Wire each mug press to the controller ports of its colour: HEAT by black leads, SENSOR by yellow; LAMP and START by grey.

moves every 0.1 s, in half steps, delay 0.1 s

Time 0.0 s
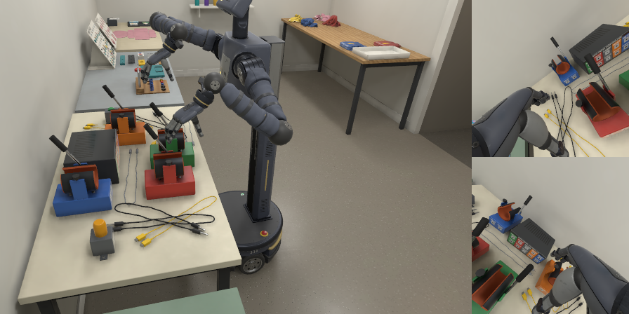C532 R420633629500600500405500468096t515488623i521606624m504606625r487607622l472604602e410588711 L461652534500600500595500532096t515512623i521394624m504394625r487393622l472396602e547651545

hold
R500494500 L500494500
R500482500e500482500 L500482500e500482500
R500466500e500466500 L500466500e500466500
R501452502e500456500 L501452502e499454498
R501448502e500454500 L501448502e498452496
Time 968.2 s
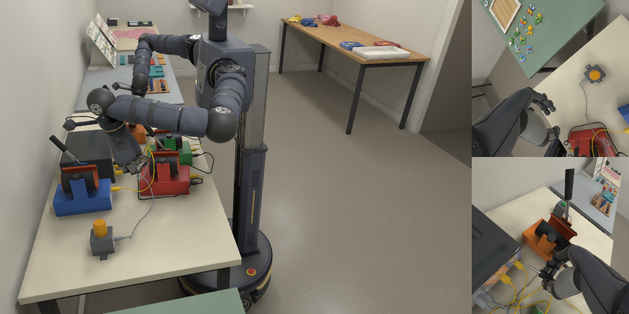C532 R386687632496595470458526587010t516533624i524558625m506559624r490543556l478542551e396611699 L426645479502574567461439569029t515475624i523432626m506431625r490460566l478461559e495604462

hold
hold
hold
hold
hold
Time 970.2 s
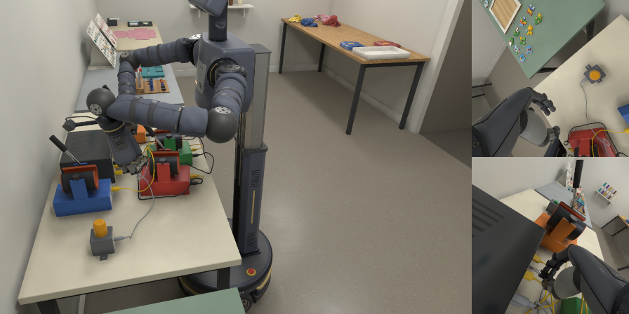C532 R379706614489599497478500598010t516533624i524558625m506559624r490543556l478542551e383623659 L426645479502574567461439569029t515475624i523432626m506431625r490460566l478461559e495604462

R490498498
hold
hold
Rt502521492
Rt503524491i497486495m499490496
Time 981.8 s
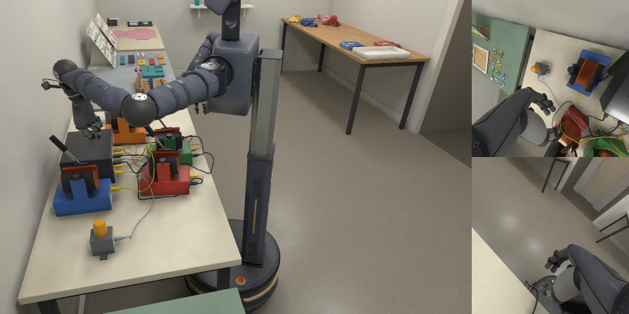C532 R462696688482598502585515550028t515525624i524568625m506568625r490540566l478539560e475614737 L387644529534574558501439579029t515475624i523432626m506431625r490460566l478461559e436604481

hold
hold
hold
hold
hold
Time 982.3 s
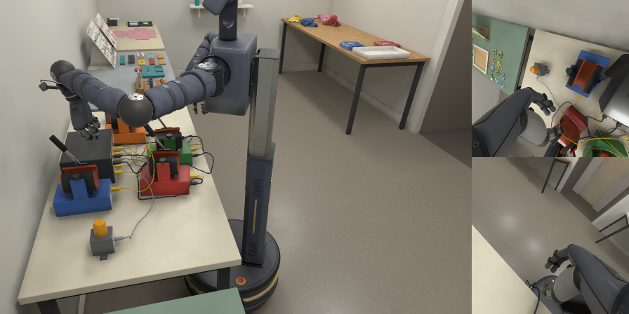C532 R460696688483598502585514550028t515525624i524568625m506568625r490540566l478539560e475614737 L384645530535574557500439579029t515475624i523432626m506431625r490460566l478461559e435604481

hold
hold
hold
R497504493500486500500t500501500i500499500m500499500
R489510485499470498500
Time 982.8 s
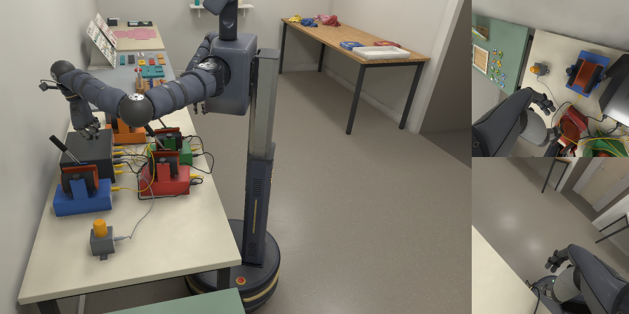C532 R460697688483598502585514551028t515525624i524568625m506568625r490540566l478539560e475614737 L384645530535574557500439579029t515475624i523432626m506431625r490460566l478461559e436604481

R480514480500456496500
R474518476502448495500
R473520473502442495500
R475520472502440495500
R475520472500442496500e445508463
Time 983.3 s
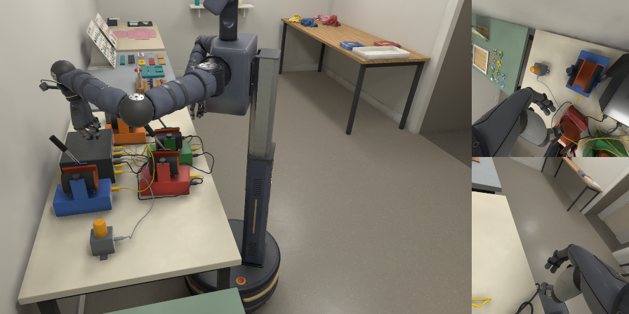C532 R454701682488599495554511584026t515526624i524567625m506567625r490540566l478539560e462618731 L384645530535574557500439579029t515475624i523432626m506431625r490460566l478461559e436604481

R475520472503442497500
R472518471503442497500
R472520471503442497500
R473520473503442497500
R475518474504446498500
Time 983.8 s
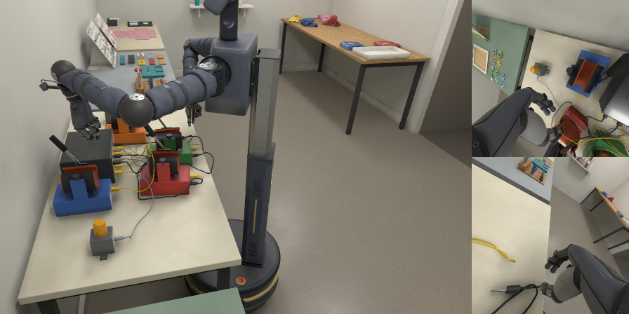C532 R447707674495600493502507600026t515526624i524567625m506567625r490540566l478539560e449621721 L384645530535574557500439579029t515475624i523432626m506431625r490460566l478461559e436604481

R482514479504458498500
R487510486502472499500
R494504492500486500500
hold
hold
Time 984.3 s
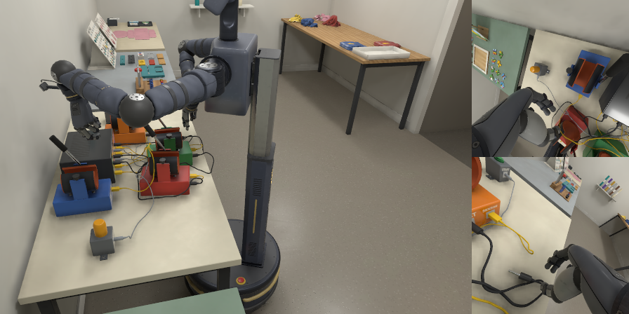C532 R444709670498600494474505596026t515526624i524567625m506567625r490540566l478539560e442621715 L384645530535574557500439579029t515475624i523432626m506431625r490460566l478461559e436604481

R501500502500500500500
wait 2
R489508500488496497500e522496521
R476518500475492493500e547492547
R470526500468488492500e567500558
R470530500466486491500e571506554
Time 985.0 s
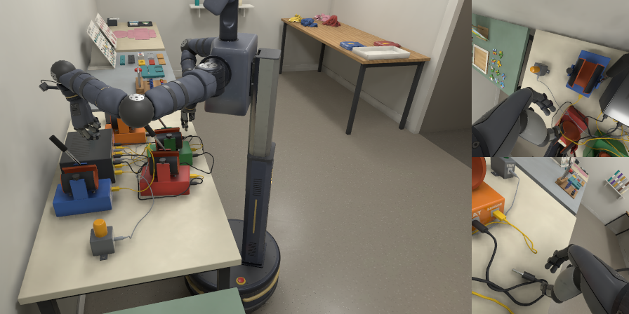C532 R441711669501599485471514595026t515526624i524567625m506567625r490540566l478539560e447620720 L384645529535574558500439579029t515475624i523432626m506431625r490460566l478461559e436604481

R478532499471488493500e561512541
R485530496478492494500e538512523
R494528492488496497500e511510506
R500524489496498500500e498514496
R502518490e494514492
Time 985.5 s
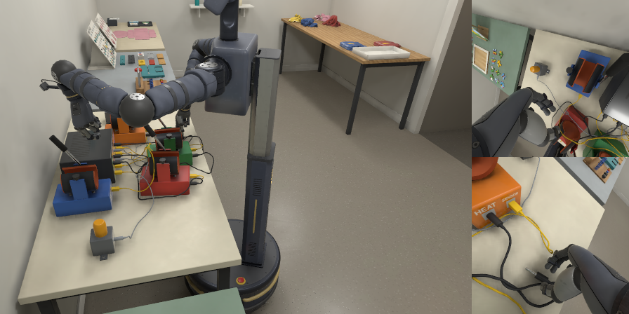C532 R437719668509593464465537586026t515526624i524567625m506567625r490540566l478539560e459623728 L384645530535574557500439579029t515475624i523432626m506431625r490460566l478461559e436604481

R504516494
R501510497
hold
hold
hold
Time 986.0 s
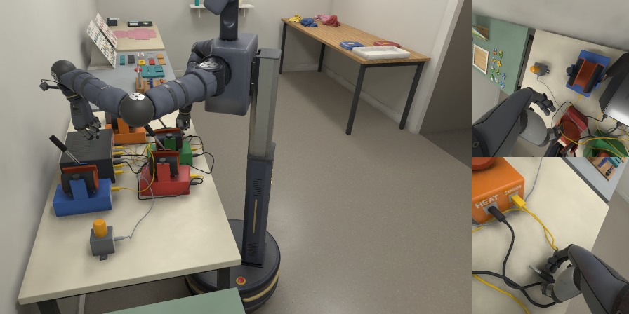C532 R437723666509593464464537586026t515526624i524567625m506567625r490540566l478539560e458626726 L384645530535574557500439579029t515475624i523432626m506431625r490460566l478461559e436604481

Rt500505500i500496500m500495500
hold
Rt500505500i500496500m500495500
Rt500504500i500496500m500495500
Rt500504500i500496500m500495500
Rt500505500i500495500m500495500
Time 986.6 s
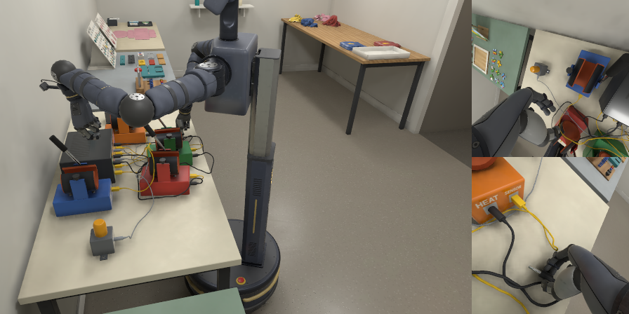C532 R437723666509593464464537586014t515532625i524562625m506561626r490540566l478539560e458626726 L384645530535574557500439579029t515475624i523432626m506431625r490460566l478461559e436604481

Rt500500499i500495500m500500499
Rt500503499i500499500m500498499
Rt501512496i499497498m500494497r500500499l501500499
Rt502521493i498494497m500490496r500500497l501500497
Rt502525491i498490496m499488495
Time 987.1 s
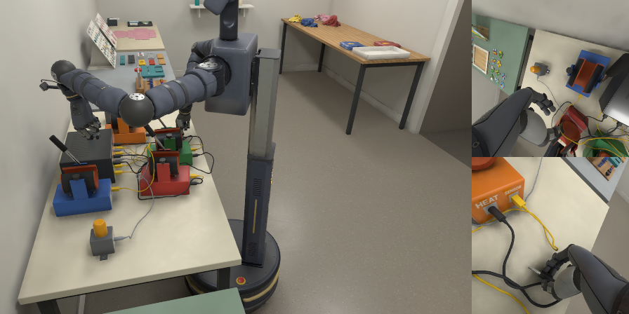C532 R437723666509593464464537586011t515533624i524559625m506559625r490540566l479539559e458626726 L384645530535574557500439579029t515475624i523432626m506431625r490460566l478461559e436604481

Ri498489496r500500497
Rt502522492r500500497l500500498
Rm500488494l500500498
Rr500500497l501500498
Rr500500497l501501498
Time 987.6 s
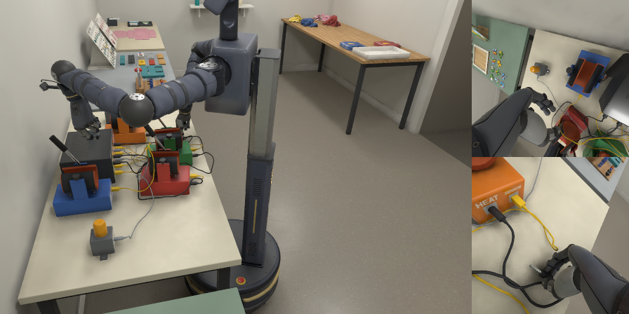C532 R437723666509593464464537586010t515534624i523559625m506559626r491540561l479540556e458626726 L384645530535574557500439579029t515475624i523432626m506431625r490460566l478461559e436604481

hold
Rr500501498l500500498
Rr499501498l500500498
hold
hold
R499496498r500501499l500501499
